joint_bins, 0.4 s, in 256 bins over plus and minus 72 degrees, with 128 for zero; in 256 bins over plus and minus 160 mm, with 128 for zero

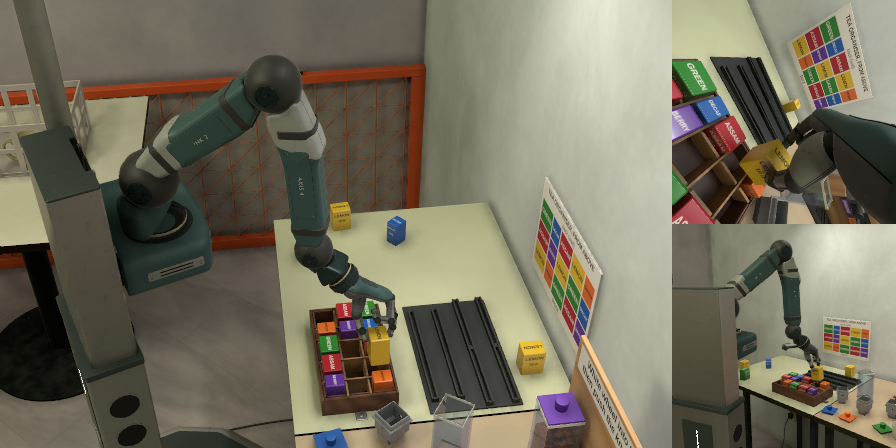R joints 39 43 134 -39 -33, 405 -283 142, -8 -36 -93, 98 -22 0, 22, tips 15 21 124, 16 72 125, 6 44 66. Torso joints 747. Base. Camera -216 -1348 1356, 36 71 -60, 89 -46 -2

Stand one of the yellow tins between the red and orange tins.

127 137 124 125 131 18 128 128 128 128 128 128 128 128 128 128 128 128 128
